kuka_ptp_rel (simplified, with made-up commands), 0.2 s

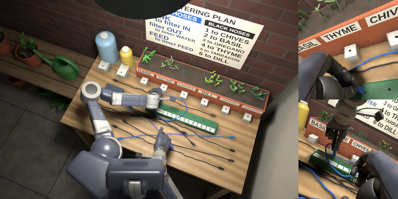R joints -25 6 -45 119 -35 -73 52, 335 132 962, 33 36 -87, 87 24 43, 26, tips 16 18 107, 17 75 108, 6 44 74, -10 41 66, -21 39 60. L joints 53 93 -107 102 54 -67 98, 523 261 931, 1 -13 -99, -81 -58 7, 0, tips 16 -42 124, 25 -49 125, 7 -51 125, -10 -42 57, -22 -42 52. Torso joints 589. Base. Camera -24 -114 2372, 33 27 -91, 61 -79 -2

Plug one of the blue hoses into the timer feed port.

R: GRIP(25.8)
L: PTP_REL {A1 -0.47, A2 -0.39, A3 -0.20, A4 0.23, A5 -0.55, A6 -0.37, A7 0.76}
